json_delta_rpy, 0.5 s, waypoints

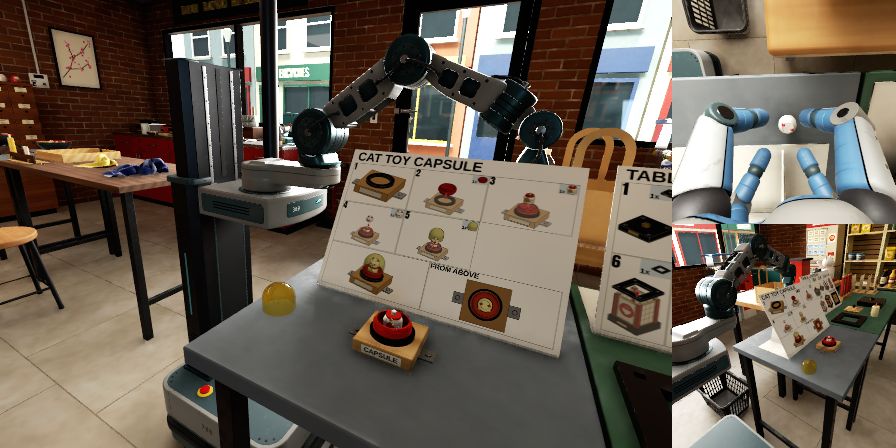R 702 41 59, 0 0 -100, 69 -73 0, 57, tips 0 -38 158, 39 0 157, 0 38 158, -38 0 158. Base. Camera 688 -718 324, -46 84 -30, 87 49 4

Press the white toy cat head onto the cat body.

{"arm": {"position": {"x": 0.8, "y": -1.9, "z": -8.9}, "rotation": {"roll": 0.0, "pitch": -0.1, "yaw": 0.2}, "thumb": {"thumb_x": 0.0, "thumb_y": -0.2, "thumb_z": -0.1}, "index": {"index_x": -0.3, "index_y": 0.0, "index_z": -0.1}, "middle": {"middle_x": 0.0, "middle_y": 0.4, "middle_z": -0.1}, "ring": {"ring_x": -0.3, "ring_y": 0.0, "ring_z": 0.3}}}
